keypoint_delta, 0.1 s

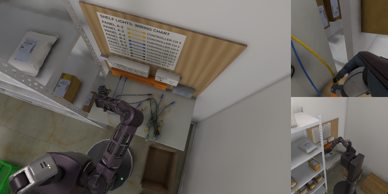R -245 992 391, 50 68 54, -86 30 42, 2, tips 11 29 104, 14 48 106, 5 38 53, -9 36 47, -18 35 43. Base. Camera 1977, 1 94 33, 100 -1 0

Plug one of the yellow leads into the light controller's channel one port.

R508520555496499504504498499t502511497i501490497m500499500r500500500l500500500 B500500500
